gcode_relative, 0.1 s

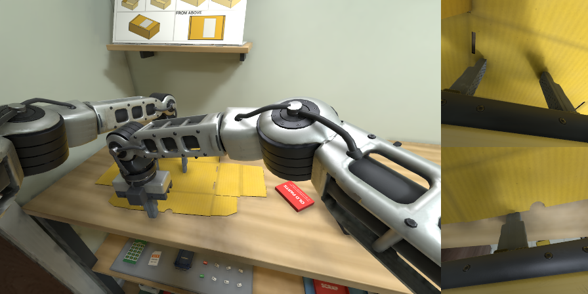R 404 171 812, -3 0 -100, -8 -100 0, 0. L 570 164 816, -15 1 -99, -6 -100 0, 84. Base. Head 0 34. Camera 125 -1 1197, 83 0 -56, 0 -100 0

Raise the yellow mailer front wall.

T1 G91 G1 X-0.2 Y0.3 Z1.0 A-0.6 B-3.8 C0.0 S0.0
T2 G91 G1 X0.0 Y0.0 Z0.0 A0.0 B0.0 C0.0 S84.0
